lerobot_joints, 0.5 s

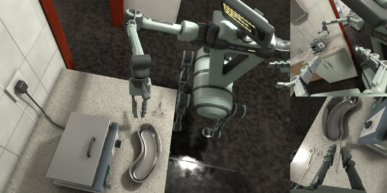R joints -34 103 54 99 -79 82 6, 548 -435 85, 39 10 -91, 25 -97 0, 19. L joints 43 39 10 138 -60 81 -14, 322 81 219, 7 -97 -22, -97 -1 -23, 116. Torso joints 242. Camera 942 -393 918, -50 -3 -87, -18 98 7
{"right_j1.pos": -34.4, "right_j2.pos": 102.7, "right_j3.pos": 53.5, "right_j4.pos": 99.3, "right_j5.pos": -78.7, "right_j6.pos": 82.4, "right_j7.pos": 5.7, "right_grip.pos": 17, "left_j1.pos": 42.6, "left_j2.pos": 38.7, "left_j3.pos": 10.1, "left_j4.pos": 138.2, "left_j5.pos": -60.4, "left_j6.pos": 80.6, "left_j7.pos": -14.4, "left_grip.pos": 100, "t1.pos": 241.9}

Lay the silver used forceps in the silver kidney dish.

{"right_j1.pos": -43.6, "right_j2.pos": 123.5, "right_j3.pos": 52.8, "right_j4.pos": 89.3, "right_j5.pos": -78.4, "right_j6.pos": 72.4, "right_j7.pos": 30.1, "right_grip.pos": 0, "left_j1.pos": 42.6, "left_j2.pos": 38.6, "left_j3.pos": 10.1, "left_j4.pos": 138.2, "left_j5.pos": -60.3, "left_j6.pos": 80.6, "left_j7.pos": -14.4, "left_grip.pos": 100, "t1.pos": 241.9}
